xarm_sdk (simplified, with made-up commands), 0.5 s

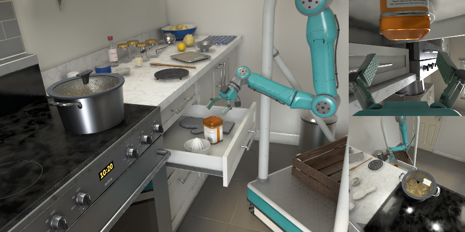R 635 -236 775, 81 12 -58, -15 99 0, 96. Camera 1402 973 1385, -38 -83 -40, -89 45 -8
arm.set_servo_cartesian([634.7, -236.3, 775.3, -179.7, 54.7, -171.2])
arm.set_gripper_position(850)

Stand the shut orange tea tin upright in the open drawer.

arm.set_servo_cartesian([628.9, -237.8, 816.1, -180.1, 54.8, -171.4])
